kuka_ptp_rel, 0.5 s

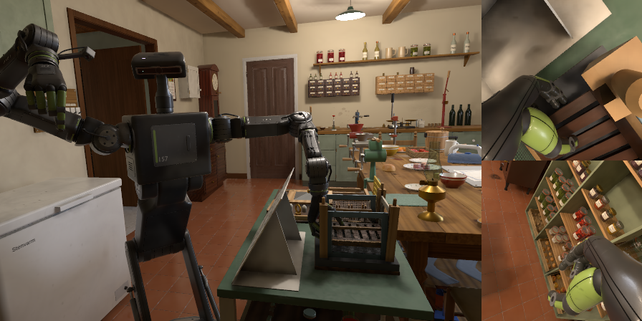R joints 10 116 26 110 111 -79 30, 375 -358 487, 0 0 -100, 100 0 0, 22, tips 15 21 124, 15 72 125, 6 43 74, -10 40 66, -21 39 60. L joints 96 61 -121 96 85 -63 -97, 469 401 85, 48 47 -74, 50 54 67, 52, tips 15 -13 124, 23 -80 126, 6 -81 125, -10 -41 65, -22 -39 59. Torso joints 440. Base. Camera 1206 -386 514, -85 50 -17, 52 86 -4

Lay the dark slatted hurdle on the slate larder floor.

R: GRIP(21.5)
L: PTP_REL {A1 1.23, A2 0.98, A3 0.25, A4 3.54, A5 -0.94, A6 -1.54, A7 2.52}
L: GRIP(32.3)
L: SET_thumb({thumb_x -0.1, thumb_y -10.0, thumb_z 0.1})
L: SET_index({index_x -0.1, index_y 10.0, index_z -0.5})
L: SET_middle({middle_x 0.0, middle_y 9.9, middle_z -0.5})
L: SET_ring({ring_x 0.0, ring_y 1.2, ring_z 1.2})
